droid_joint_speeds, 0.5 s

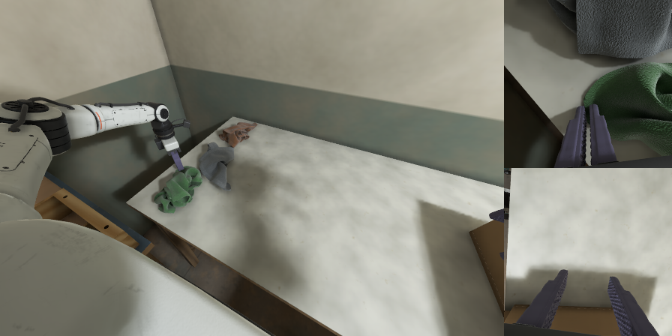R joints 127 63 -108 114 -77 90 -38, 430 -292 1071, 18 0 -98, 98 -3 18, 60. L joints 86 62 -110 57 102 -69 -38, 488 562 815, 1 0 -100, -50 -86 0, 7. Torso joints 367. Base. Head 26 45. Camera 143 35 1339, 64 31 -70, 44 -90 0

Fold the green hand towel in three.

[0.00, 0.00, 0.00, 0.00, 0.00, 0.00, 0.00, 0.53, 0.01, 0.02, 0.00, 0.05, -0.01, 0.00, 0.03, 0.99, 0.000, 0.000, 0.000, 0.000, 0.00, 0.00]
